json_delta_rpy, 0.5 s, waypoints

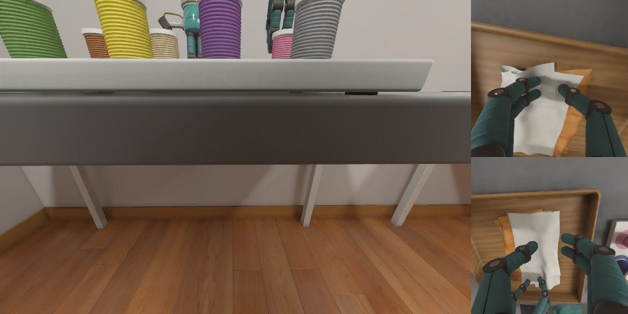R 579 -82 98, 5 -1 -100, -100 -2 -5, 36, tips 0 -27 145, 12 26 146, -12 26 146. L 638 93 28, -5 -1 -100, 99 12 -5, 26, tips 0 22 146, 12 -21 146, -12 -21 147. Base. Head 0 23. Camera 176 0 3, 92 0 -39, 0 -100 0

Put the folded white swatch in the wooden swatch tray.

{"right": {"grip": 0.29, "thumb": {"thumb_x": 0.0, "thumb_y": -0.5, "thumb_z": -0.1}, "index": {"index_x": 0.0, "index_y": 0.6, "index_z": 0.0}, "middle": {"middle_x": 0.0, "middle_y": 0.1, "middle_z": -0.1}}, "left": {"position": {"x": -0.7, "y": 0.2, "z": -2.7}, "thumb": {"thumb_x": 0.0, "thumb_y": 0.3, "thumb_z": 0.1}, "index": {"index_x": 0.0, "index_y": -0.4, "index_z": 0.1}, "middle": {"middle_x": 0.0, "middle_y": -0.4, "middle_z": 0.1}}, "base": {"forward": 0.0, "left": 0.1, "turn_left": 0.0}}
